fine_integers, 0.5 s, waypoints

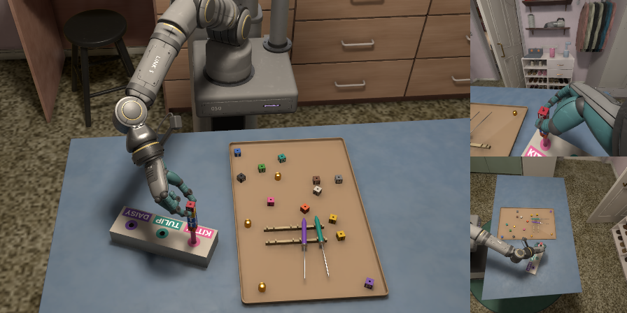R 653 -121 1000, 19 68 -71, 96 -27 0, 12, tips 13 22 104, 13 57 105, 6 36 58. Base. Camera 1356 -87 1852, -70 6 -71, 8 100 0
65300,-12090,99977,-20222,-15329,-8364,1223,1284,2187,10433,1296,5705,10499,565,3634,5802,0,0,0

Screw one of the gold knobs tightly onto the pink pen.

64053,-12701,101755,-20076,-15347,-8387,1291,1301,2168,10435,1295,5668,10504,563,3648,6114,0,-3,-2
